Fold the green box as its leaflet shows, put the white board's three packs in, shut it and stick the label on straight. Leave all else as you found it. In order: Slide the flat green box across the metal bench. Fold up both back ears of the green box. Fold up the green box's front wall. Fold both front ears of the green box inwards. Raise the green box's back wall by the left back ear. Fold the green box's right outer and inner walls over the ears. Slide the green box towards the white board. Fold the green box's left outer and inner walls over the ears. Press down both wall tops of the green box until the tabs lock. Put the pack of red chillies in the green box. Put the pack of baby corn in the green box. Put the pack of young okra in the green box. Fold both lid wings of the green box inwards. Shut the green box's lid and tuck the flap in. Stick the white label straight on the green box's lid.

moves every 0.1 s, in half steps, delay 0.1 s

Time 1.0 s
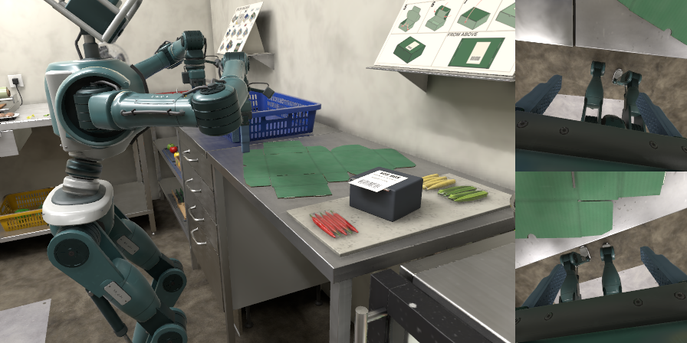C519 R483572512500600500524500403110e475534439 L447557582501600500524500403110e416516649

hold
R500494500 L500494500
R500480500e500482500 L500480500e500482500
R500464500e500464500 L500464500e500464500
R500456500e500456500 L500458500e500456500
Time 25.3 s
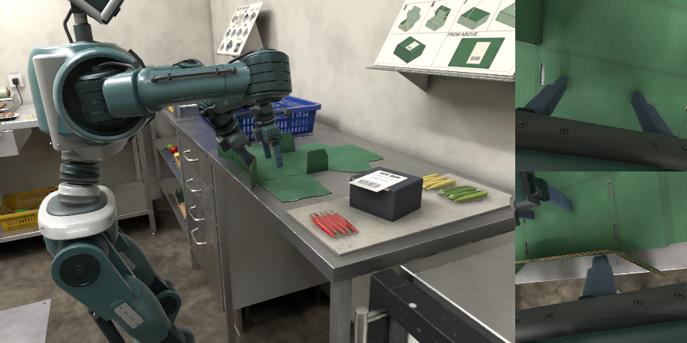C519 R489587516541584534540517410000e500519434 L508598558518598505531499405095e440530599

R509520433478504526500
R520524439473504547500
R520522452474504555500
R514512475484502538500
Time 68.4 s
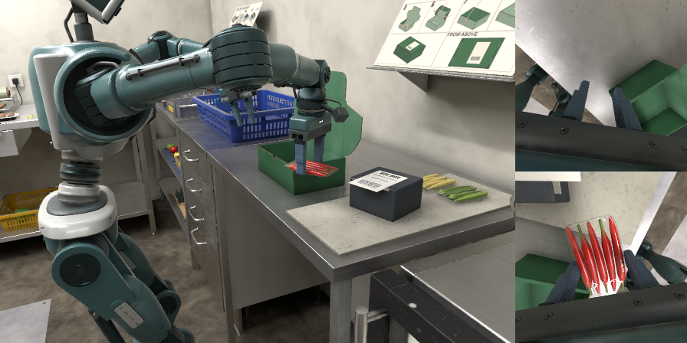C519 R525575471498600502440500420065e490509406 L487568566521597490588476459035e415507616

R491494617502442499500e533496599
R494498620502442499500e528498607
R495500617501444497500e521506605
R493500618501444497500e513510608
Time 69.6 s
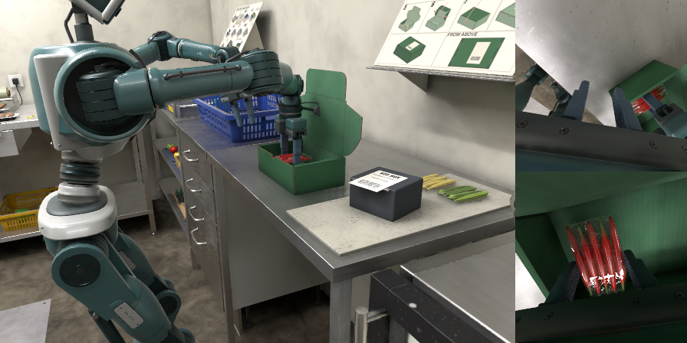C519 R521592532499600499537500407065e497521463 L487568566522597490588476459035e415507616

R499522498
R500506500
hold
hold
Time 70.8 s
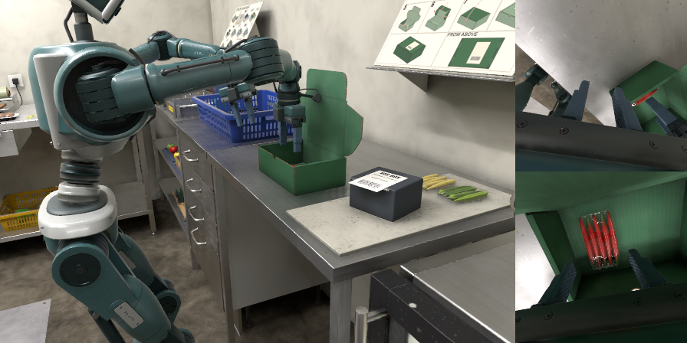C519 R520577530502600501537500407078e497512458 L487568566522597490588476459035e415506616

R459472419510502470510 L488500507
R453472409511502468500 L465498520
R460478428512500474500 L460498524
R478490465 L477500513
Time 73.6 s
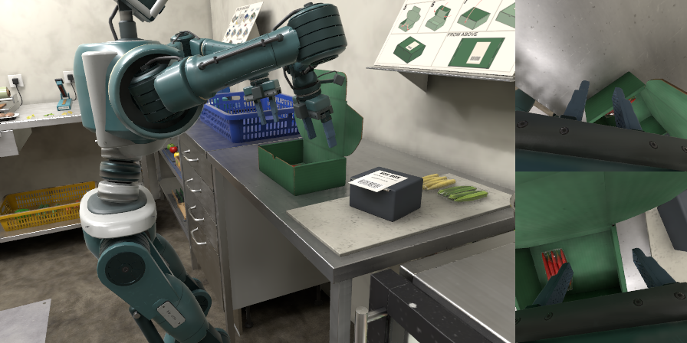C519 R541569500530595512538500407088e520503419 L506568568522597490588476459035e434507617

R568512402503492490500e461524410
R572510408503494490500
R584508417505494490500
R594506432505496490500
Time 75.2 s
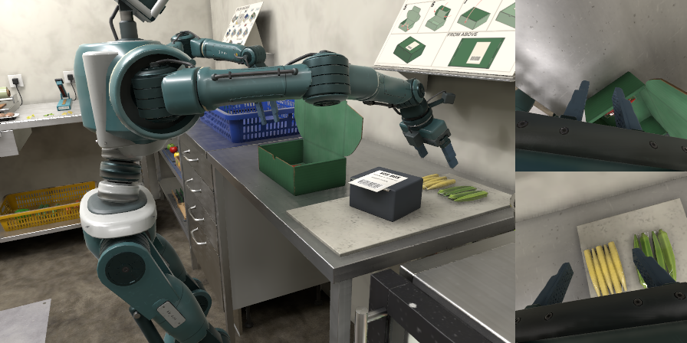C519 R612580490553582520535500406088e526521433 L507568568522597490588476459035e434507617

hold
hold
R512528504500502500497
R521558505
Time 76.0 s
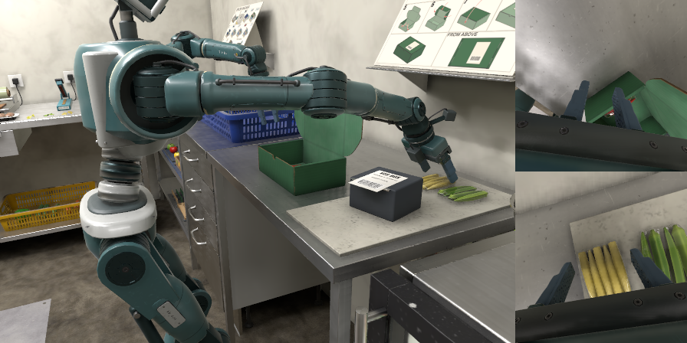C519 R615592491554582519533500406083e526529439 L507568568522597490588476459035e434507617

R500512500500500500497
R498506501
R497506503501500502497
hold
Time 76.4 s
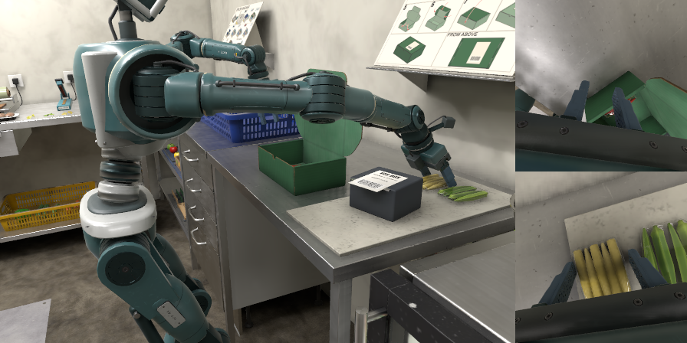C519 R615595491555582519533500406077e526531439 L506568568522597490588476459035e434507617

R497506503501500502497
hold
R497506503501500502497
hold
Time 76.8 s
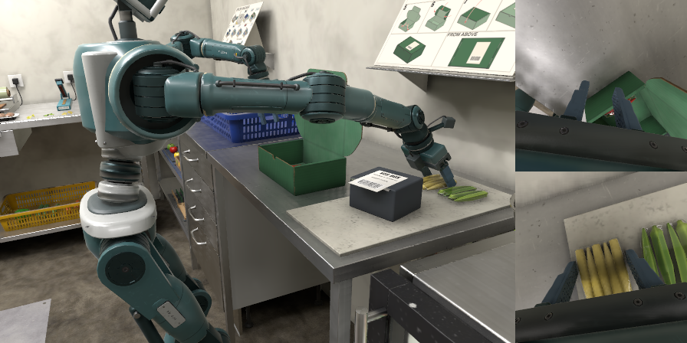C519 R615595490555582519533499406071e526531439 L506568568522597490588476459035e434507617

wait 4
R497500503
R497490503
R499458503
R503430501
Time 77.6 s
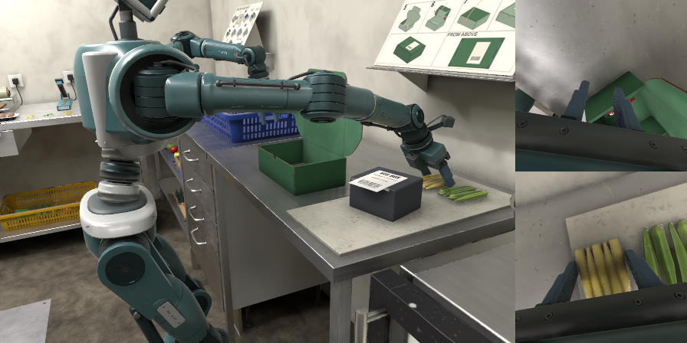C519 R615594491554582519533500406071e526530439 L507568568522597490588476459035e434507617

R500444500
hold
hold
hold
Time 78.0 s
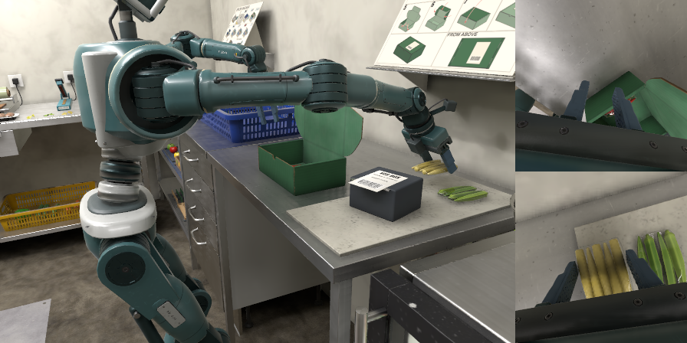C519 R615585491554582519533500406071e526525437 L506568568522597490588476459035e434507617

R462476474497498514500
R423454444494498528500
R402440428493498533500
R395446433493496533500e476450415
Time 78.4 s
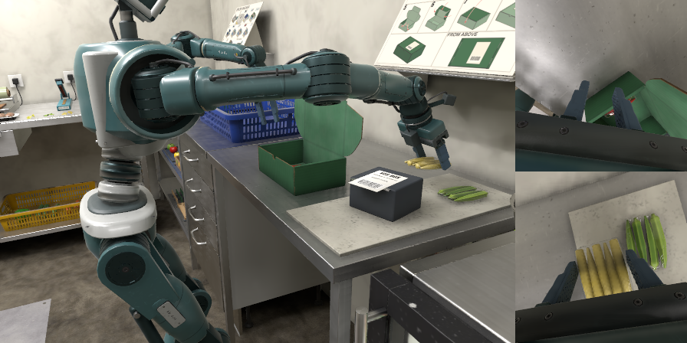C519 R604580483543589517534501406071e525520429 L506568568522597490588476459035e434507617

R393452442493496533500e472456425
R387456449491498531500e471464434
R378464461488498530500e470470443
R374474477488498526500
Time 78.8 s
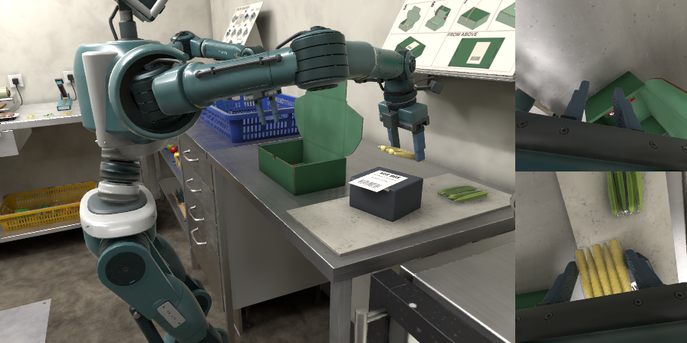C519 R581570472522597512535504407071e520511412 L506568568522597490588476459035e434507617

R373486503487500522500
R380494528486500518500
R386498554487502516500
R400498574490504512500e517476551
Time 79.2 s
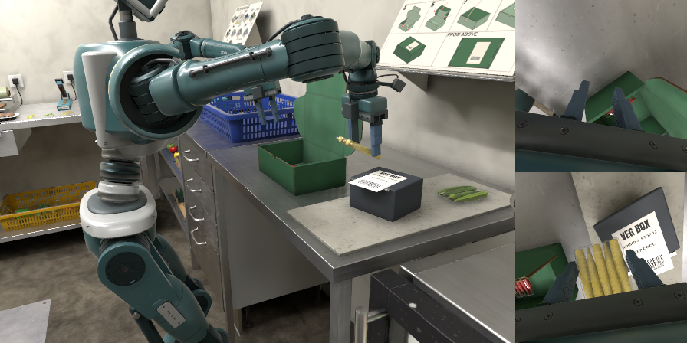C519 R555567474508600503535500406071e516507406 L506568568522597490588476459035e434507617

R416496594495506510500e523476571
R432494603498506507500e524480585
R441494610500508506500e521484595
R446500606500508506500
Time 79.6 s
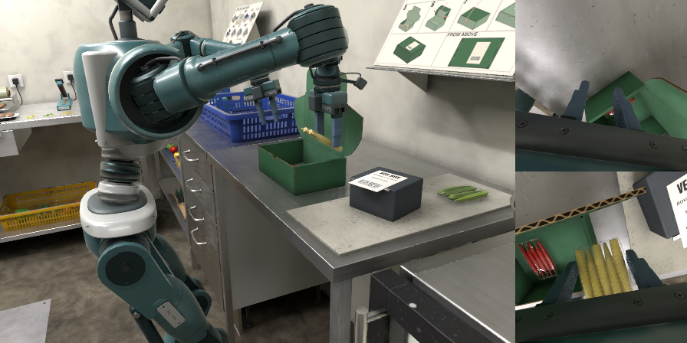C519 R538566494502600499531499405071e520502420 L506568568522597490588476459035e434507617

R460540580501506504500
R477584547503504501500
R490614519
R498616505e512550521
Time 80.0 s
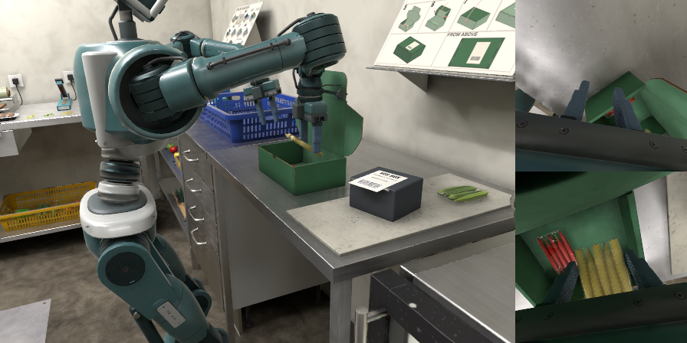C519 R531578509500600500527500404071e524505436 L506568568522597490588476459035e434507617

R499592498
R499564498
R499542498
R500530500500500500513
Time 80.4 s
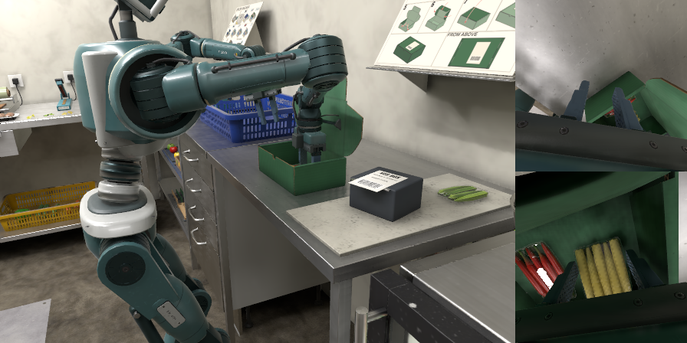C519 R531596509500600500527500404071e525514439 L506568568522597490588476459035e434507617

R500516500
hold
hold
hold
hold
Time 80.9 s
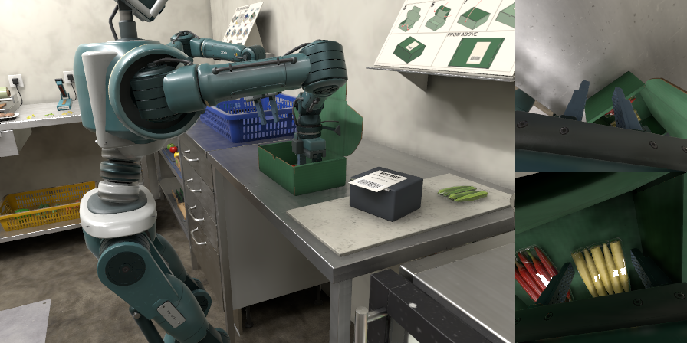C519 R531599509500600500527500404084e526516440 L506568568522597490588476459035e434507617

hold
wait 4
R502448499
R503396497500502500500
R503378486503510501500
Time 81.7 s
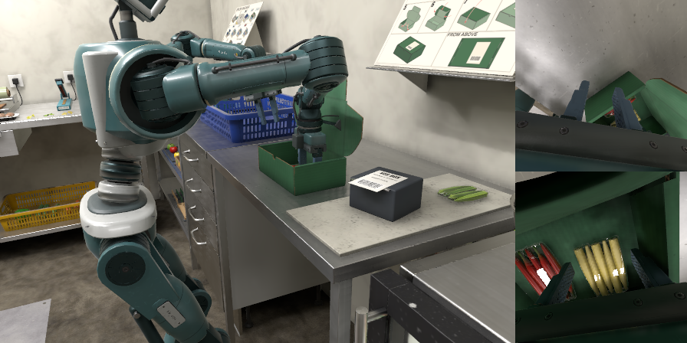C519 R532592509500600500527500404084e526515439 L507568568522597490588476459035e434507617

R505396473506522504500e485450448
R511434451511542507500e482470425
R515470432514556510500e479492405
R518490425517564511500
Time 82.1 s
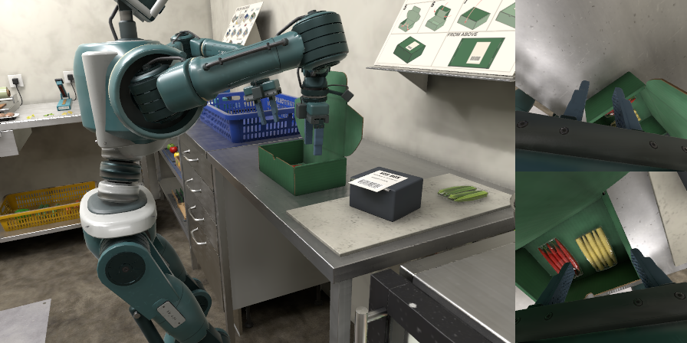C519 R533573501498600507504507400084e523504428 L506568568522597490588476459035e434507617

R520494428516564509500
R523496431516564509500
R528496434517566511500
R535496440518564508500
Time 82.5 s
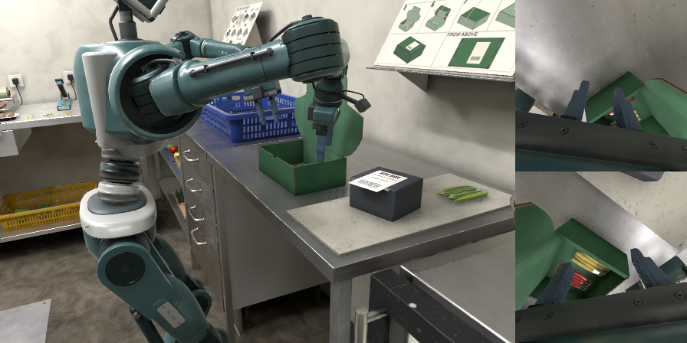C519 R538572486497598521457518411084e516507406 L506568568522597490588476459035e434508617

R543496445518564508503
R552496450518564508500e466514449
R562494459518564508500e474508465
R572492470520564507500e483508479
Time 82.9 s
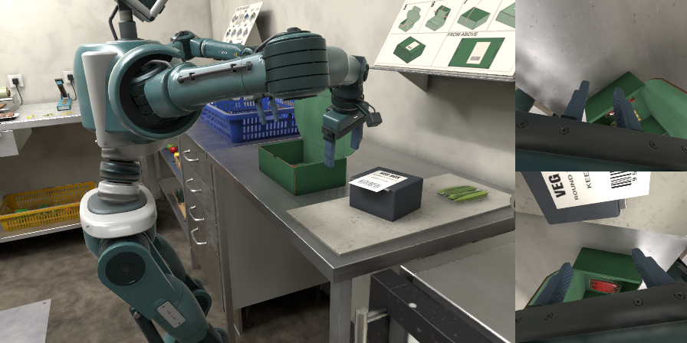C519 R547571475504594535421524444087e508512392 L506568568522597490588476459035e434507617

R580494478522564507500e491510488
R584496485521562505500
R586496491519564506500
R590498496519564506500
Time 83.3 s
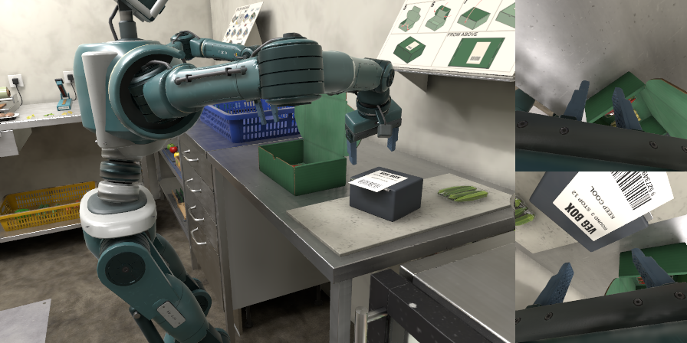C519 R564570470518588544404525491087e506513389 L506568568522597490588476459035e434507617

R595502496520564503500
R595512498520564503500
R596518500520564503500e527496537
R597526502520564501500
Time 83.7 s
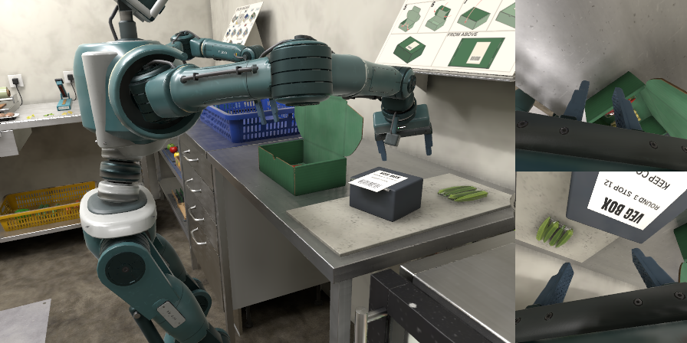C519 R585571470536582544410519539087e510514394 L506568568522597490588476459035e434507617

R598532499520564501500
R598542499520566501500
R598544499519566499500
R601548500517566500500
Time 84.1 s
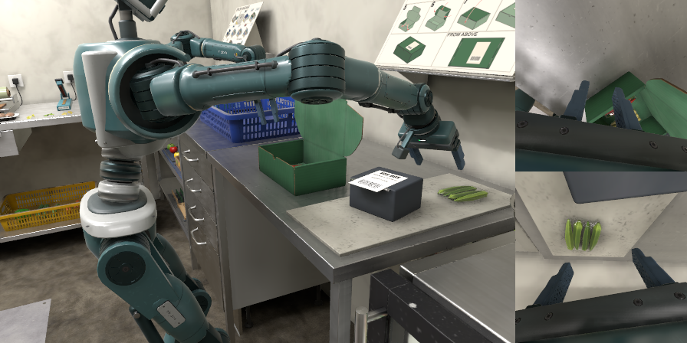C519 R606578469554577534439509579087e517515405 L506568568522597490588476459035e434507617

R594546499517560500500
R558530500511538500500
hold
R502500499499504498500
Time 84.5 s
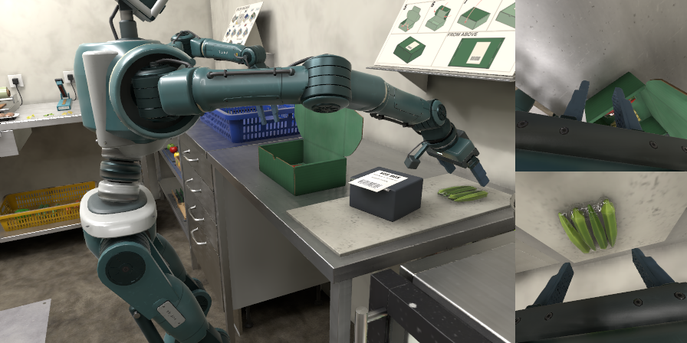C519 R621585469563575521469499595087e524522422 L507568568522597490588476459035e434507617

hold
hold
R503534501500500500497
R503562501500500500496
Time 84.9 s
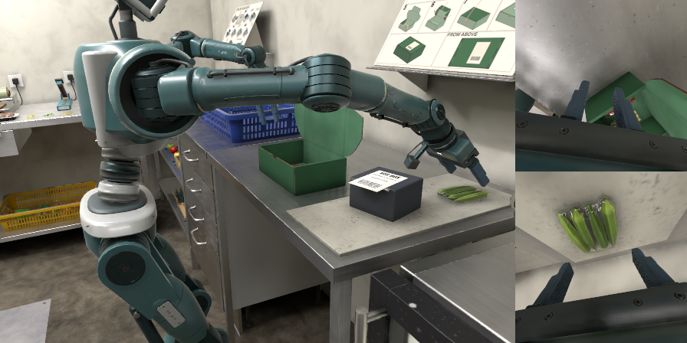C519 R621585469564574520470500595086e524522423 L506568568522597490588476459035e434507617

R501560502500500500497
R501532502
R500514500500500500497
hold
